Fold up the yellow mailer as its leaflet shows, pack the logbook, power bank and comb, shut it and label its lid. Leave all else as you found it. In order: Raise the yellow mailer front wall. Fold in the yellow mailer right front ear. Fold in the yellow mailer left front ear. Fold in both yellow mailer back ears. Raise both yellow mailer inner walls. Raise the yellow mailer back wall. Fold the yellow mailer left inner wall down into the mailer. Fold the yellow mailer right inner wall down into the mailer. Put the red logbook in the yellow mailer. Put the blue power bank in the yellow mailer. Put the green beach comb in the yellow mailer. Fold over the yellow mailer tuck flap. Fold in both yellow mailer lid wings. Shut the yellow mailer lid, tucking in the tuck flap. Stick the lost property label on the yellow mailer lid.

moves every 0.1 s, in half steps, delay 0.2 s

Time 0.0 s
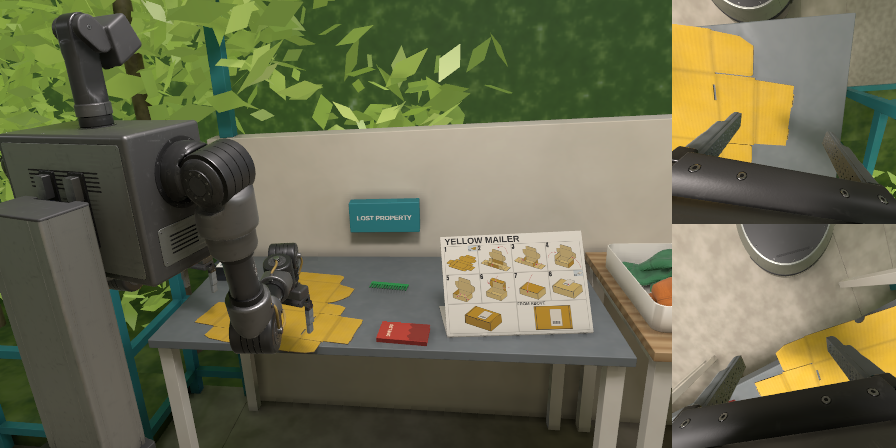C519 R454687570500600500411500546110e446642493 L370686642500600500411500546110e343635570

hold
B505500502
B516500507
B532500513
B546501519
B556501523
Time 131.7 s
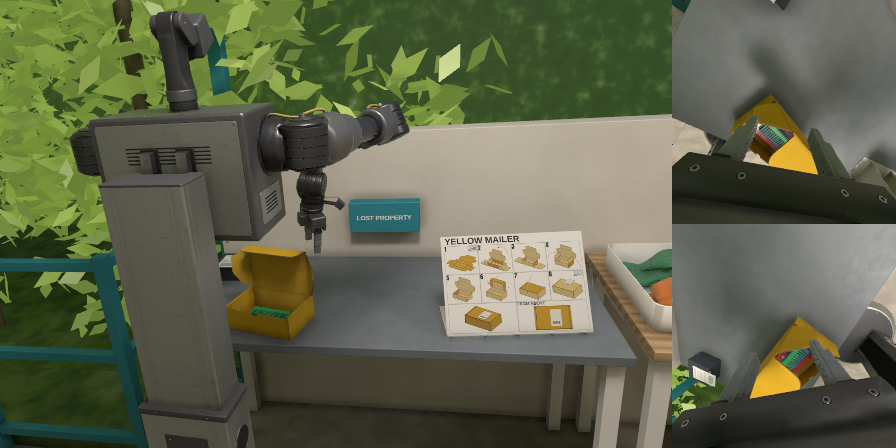C519 R469649629491597522537524410068e530554604 L405649660522597506594477526068e337549648

R495566497e491556499 L497568493
R479554503500496500500e481554504 L515554486499502497500
R452528518502492501500e458528519 L545528470499508497500
R431508526502490501496e441512530 L566506463501510496496
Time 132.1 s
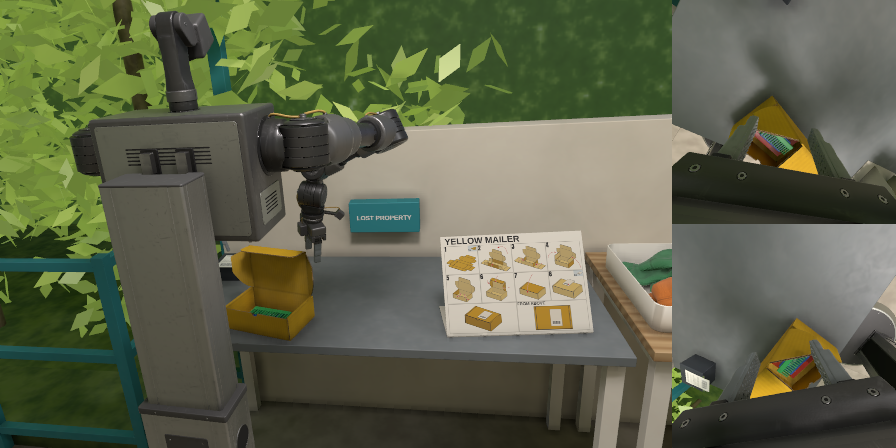C519 R468658628491597522537523410068e528561604 L404658659522597507593477527068e338555648

R434500525502492501500e442504528 L564498466502508497500
R450502509503492502493 L540502469502506497493
R464508490505492503500 L515508464501508496500
R475516469505490503500 L494516459499510494500
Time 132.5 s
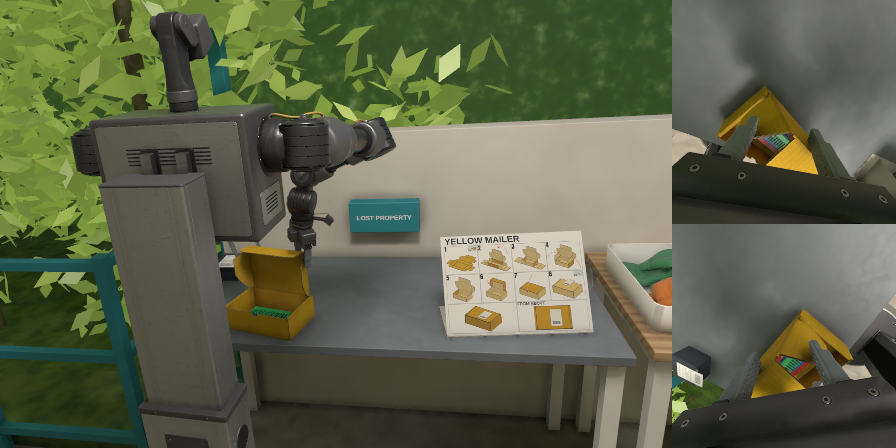C519 R458662632490597522542524413064e519565609 L414662653524597506594475522068e346559649

R479524459503492502500 L485524458501510496500
R479530459503494502500 L482532459499508497500
R478536461502494501500 L482538459499506497500
R483542464 L483540464
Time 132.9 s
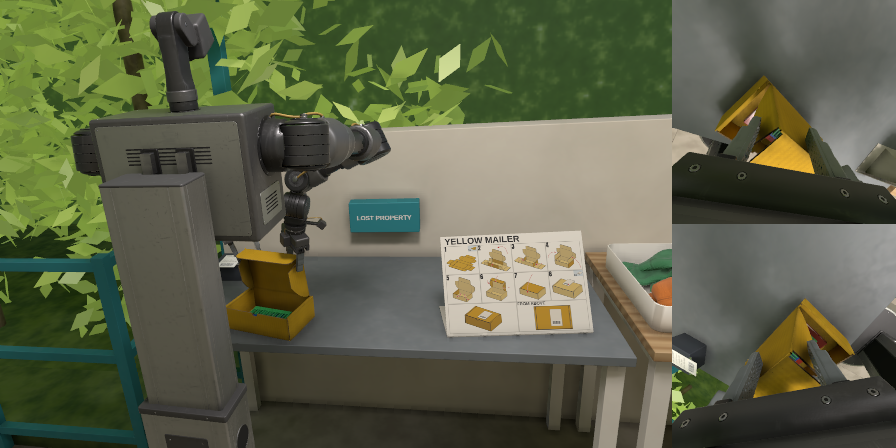C519 R453664628487596523547527416061e517568609 L414664646527596505595473516061e345562648

R485546465 L483546464
R488548468498500499503e486538495 L484548470499500502503
R490548472e485536494 L485548473
R494546477497502498509e485534494 L488546482499498504509
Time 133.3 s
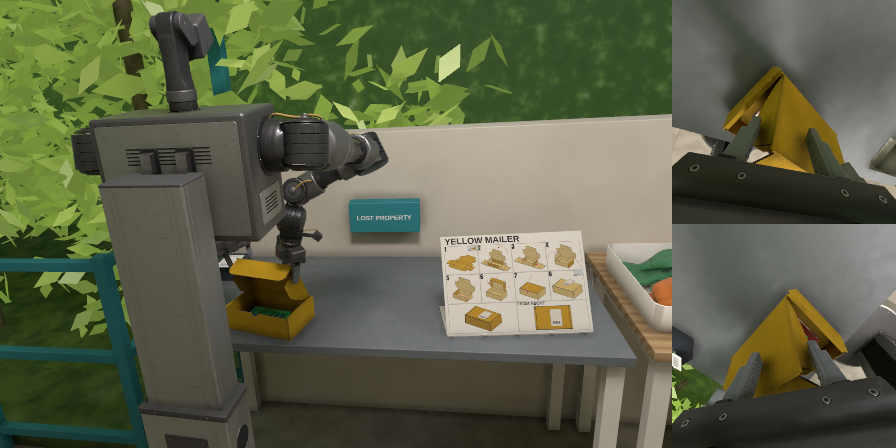C519 R449672621486596524549528417061e515576608 L411671639528596504595472514061e342568647

R498542482494502498500e487530494 L489540488499498504500
R498530489 L493530493499498504500
hold
R499504497 L498504499
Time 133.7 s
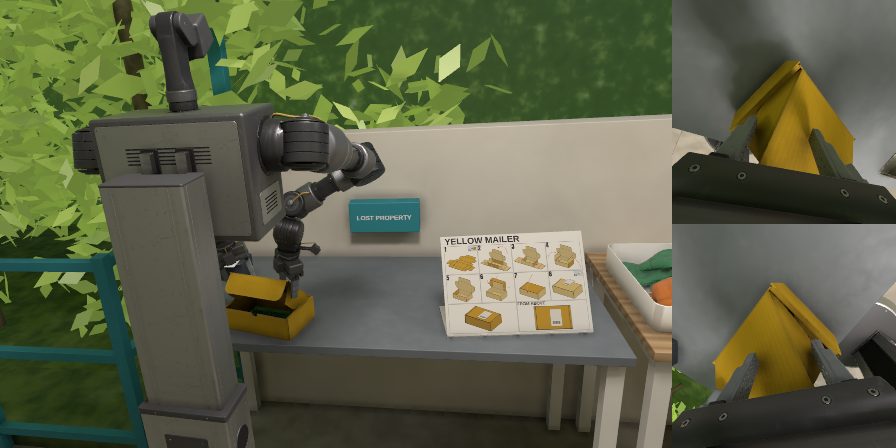C519 R448680616487597522549526417071e512582607 L408680635526597504595474515071e342575645

hold
hold
hold
R504458498498494499511
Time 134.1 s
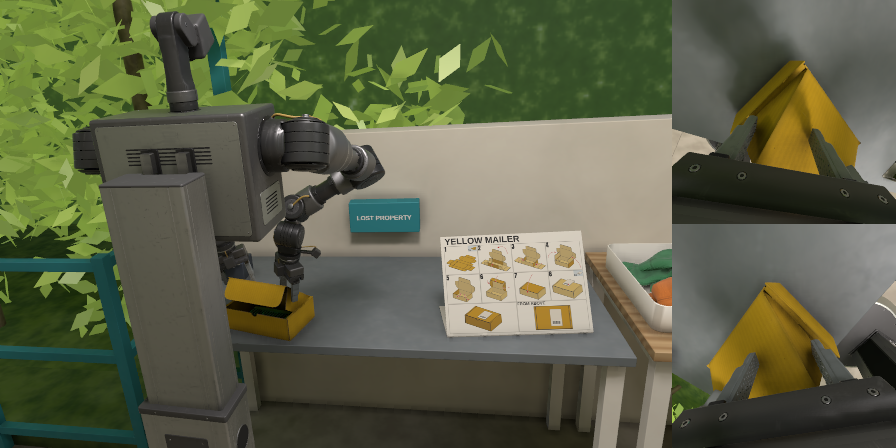C519 R448682615487597521549525416071e512584607 L408682634525597504596475515070e343576645

R506420495498490499515
R499404497496506499500
R489424495489528498500e468438529
R473452496484548499500e444458529
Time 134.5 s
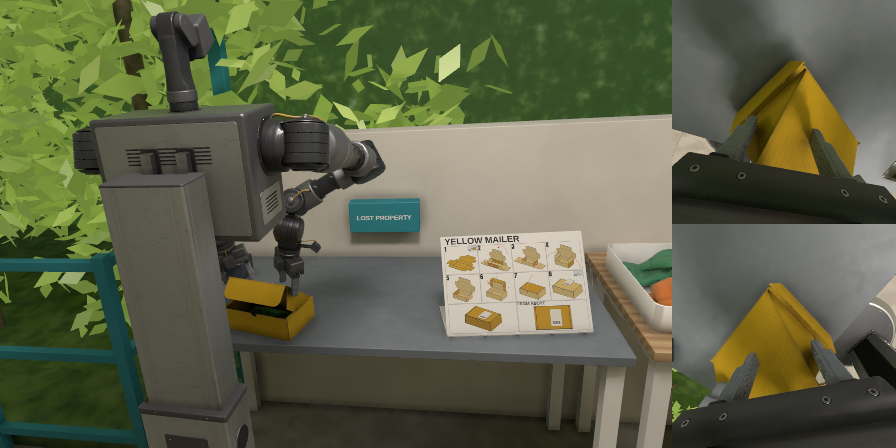C519 R448675615486597520551524418071e513578608 L408682635525597504596475515070e343576645

R468478497482558498500
R466496496479562498500
R466498496479564498500
R467498495481564499500
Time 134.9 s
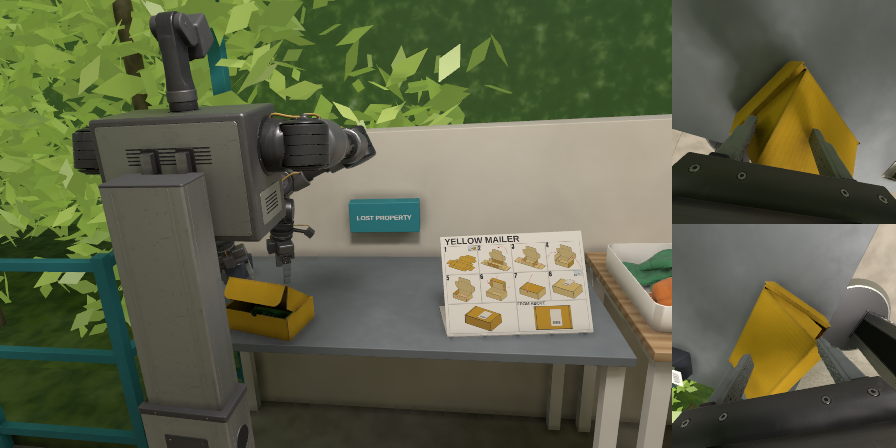C519 R445665614492599515528516405086e505570613 L408682634525597504595475515071e343576645

R466500493482564498495
R464508492482564498500e454502507
R465522495482560498500e452504506
R477554499487542498500e465526498
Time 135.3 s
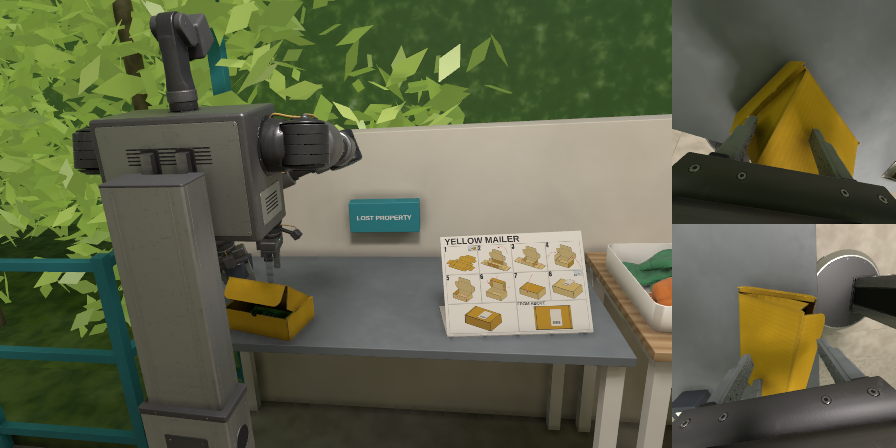C519 R438664613497600504486504401086e496572615 L408682634525597504596475515070e342576645

R488582499494522498490e477556487
R499574502507506497500e482548488
R504544505516502494494
R504518508520500492500
